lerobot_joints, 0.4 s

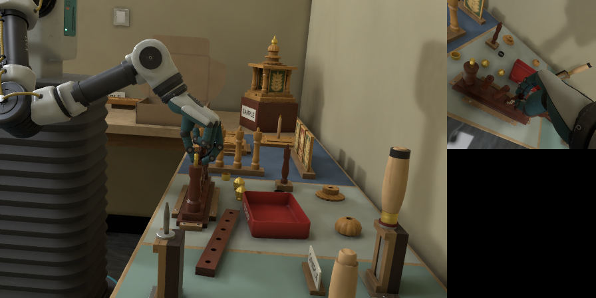R joints 14 34 109 31 -81 11, 499 -377 892, 0 0 -100, 100 0 0, 9, tips 15 36 124, 24 60 125, 6 59 124, -10 40 61, -21 40 55. Torso joints 336. Base. Camera 568 -1233 1117, -2 97 -23, 100 4 7
{"j1.pos": 14.5, "j2.pos": 34.2, "j3.pos": 109.0, "j4.pos": 30.7, "j5.pos": -81.3, "j6.pos": 10.7, "grip.pos": 9, "thumb_x.pos": 15.3, "thumb_y.pos": 35.5, "thumb_z.pos": 123.5, "index_x.pos": 23.9, "index_y.pos": 60.1, "index_z.pos": 124.8, "middle_x.pos": 6.3, "middle_y.pos": 59.1, "middle_z.pos": 124.3, "ring_x.pos": -9.6, "ring_y.pos": 40.2, "ring_z.pos": 60.9, "little_x.pos": -20.8, "little_y.pos": 40.1, "little_z.pos": 55.4, "t1.pos": 335.9, "forward.pos": 0.0, "left.pos": 0.0, "turn_left.pos": 0.0}

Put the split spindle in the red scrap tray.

{"j1.pos": 15.1, "j2.pos": 34.8, "j3.pos": 109.8, "j4.pos": 31.3, "j5.pos": -82.4, "j6.pos": 11.2, "grip.pos": 0, "thumb_x.pos": 15.9, "thumb_y.pos": 45.5, "thumb_z.pos": 120.1, "index_x.pos": 22.7, "index_y.pos": 54.0, "index_z.pos": 122.9, "middle_x.pos": 6.0, "middle_y.pos": 54.6, "middle_z.pos": 122.3, "ring_x.pos": -9.6, "ring_y.pos": 40.7, "ring_z.pos": 57.4, "little_x.pos": -20.9, "little_y.pos": 40.5, "little_z.pos": 53.0, "t1.pos": 335.9, "forward.pos": 0.0, "left.pos": 0.0, "turn_left.pos": 0.0}
